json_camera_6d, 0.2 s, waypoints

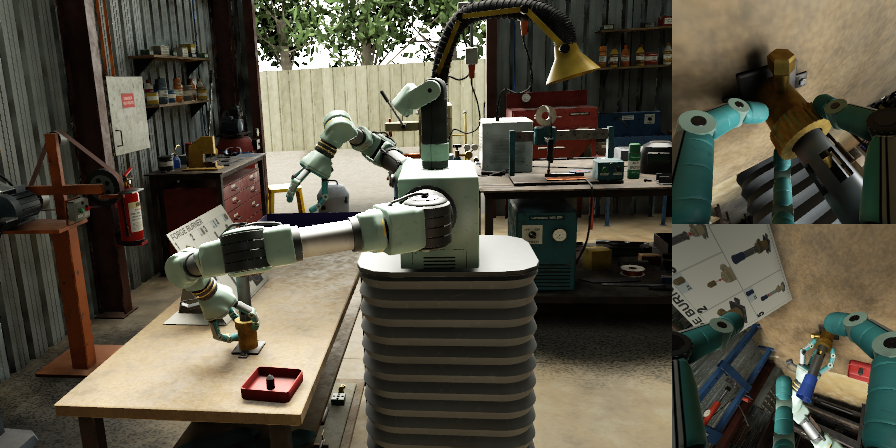R -109 -69 1797, -49 87 10, 52 38 -77, 80, tips 0 -48 147, 41 24 146, -42 24 146. L -239 260 1567, 43 68 60, -39 -46 80, 51, tips 0 37 146, 21 -12 143, -33 -22 146. Base. Camera 653, -5 -97 -22
{"right": {"position": [-0.109, -0.069, 1.797], "rotation": [0.703, 0.326, 0.632, 0.516, 0.378, -0.769], "gripper": 0.080, "thumb": [0.000, -0.048, 0.147], "index": [0.041, 0.024, 0.146], "middle": [-0.042, 0.024, 0.146]}, "left": {"position": [-0.239, 0.260, 1.567], "rotation": [-0.819, 0.570, -0.064, -0.385, -0.463, 0.798], "gripper": 0.051, "thumb": [0.000, 0.037, 0.146], "index": [0.021, -0.012, 0.143], "middle": [-0.033, -0.022, 0.146]}, "base": [0.000, 0.000, 0.000]}

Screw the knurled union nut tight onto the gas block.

{"right": {"position": [-0.110, -0.068, 1.797], "rotation": [0.703, 0.326, 0.632, 0.516, 0.378, -0.769], "gripper": 0.080, "thumb": [0.000, -0.048, 0.147], "index": [0.041, 0.024, 0.147], "middle": [-0.042, 0.024, 0.146]}, "left": {"position": [-0.240, 0.259, 1.567], "rotation": [-0.821, 0.569, -0.046, -0.363, -0.458, 0.812], "gripper": 0.020, "thumb": [0.000, 0.026, 0.143], "index": [0.016, -0.009, 0.141], "middle": [-0.015, -0.008, 0.139]}, "base": [0.000, 0.000, 0.000]}
